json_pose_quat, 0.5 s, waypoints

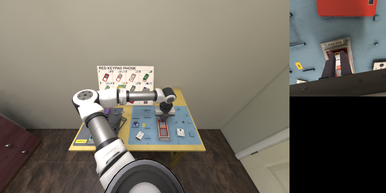R 616 -118 33, 1 0 -100, 0 -100 0, 12. Base. Head 0 43. Camera 253 0 586, 73 0 -68, 0 -100 0
{"arm": {"position": [0.616, -0.118, 0.033], "rotation": [0.002, -1.000, 0.002, -0.003], "gripper": 0.012}, "base": [0.000, 0.000, 0.000], "head": [0.000, 0.751]}

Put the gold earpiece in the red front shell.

{"arm": {"position": [0.616, -0.118, 0.026], "gripper": 0.017}}
